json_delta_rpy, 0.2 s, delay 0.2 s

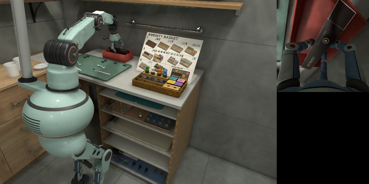R 709 188 908, 22 -3 -98, 98 -1 22, 38, tips 0 -32 146, 19 15 144, -19 15 144. Base. Camera -613 -718 1390, 77 40 -50, 47 -88 2

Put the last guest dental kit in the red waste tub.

{"arm": {"position": {"x": 0.4, "y": 0.0, "z": -1.6}, "grip": 0.16}}
